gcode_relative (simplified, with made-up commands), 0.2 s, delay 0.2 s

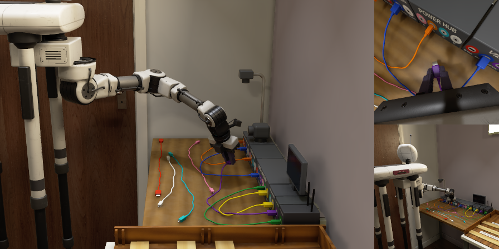R 803 63 70, 30 33 -89, 73 -68 0, 17. Base. Camera 590 -1668 728, 2 96 -28, 100 -2 1

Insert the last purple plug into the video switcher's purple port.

G91 G1 X1.7 Y-11.6 Z3.3 A0.3 B-0.1 C-8.1 S8.0
